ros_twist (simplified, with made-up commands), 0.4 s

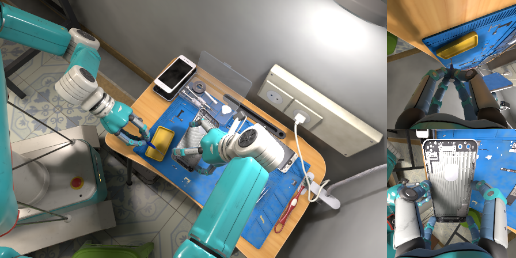R 571 -142 130, -39 41 -82, -12 -91 -40, 96, tips 0 -55 124, 53 0 124, 0 54 123, -56 0 124. L 449 -66 80, 50 -53 -68, 49 83 -28, 4, tips 0 9 123, 9 0 123, 0 -8 123, -10 0 123. Base. Camera 474 -329 785, 15 33 -93, 95 -30 5

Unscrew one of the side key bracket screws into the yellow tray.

right_twist: {linear: {x: 0.000, y: 0.000, z: 0.000}, angular: {x: 0.00, y: 0.00, z: 0.00}}
right_gripper: {position: 0.081}
right_thumb: {thumb_x: 0.000, thumb_y: 0.000, thumb_z: 0.000}
right_index: {index_x: 0.000, index_y: 0.000, index_z: 0.000}
right_middle: {middle_x: 0.000, middle_y: 0.000, middle_z: 0.000}
right_ring: {ring_x: 0.000, ring_y: 0.000, ring_z: 0.000}
left_twist: {linear: {x: -0.003, y: 0.002, z: 0.029}, angular: {x: 0.00, y: 0.00, z: 0.00}}
left_gripper: {position: 0.000}
left_thumb: {thumb_x: 0.000, thumb_y: 0.000, thumb_z: 0.000}
left_index: {index_x: 0.000, index_y: 0.000, index_z: 0.000}
left_middle: {middle_x: 0.000, middle_y: 0.000, middle_z: 0.000}
left_ring: {ring_x: 0.000, ring_y: 0.000, ring_z: 0.000}
cmd_vel: {linear: {x: 0.000, y: 0.000}, angular: {z: 0.000}}
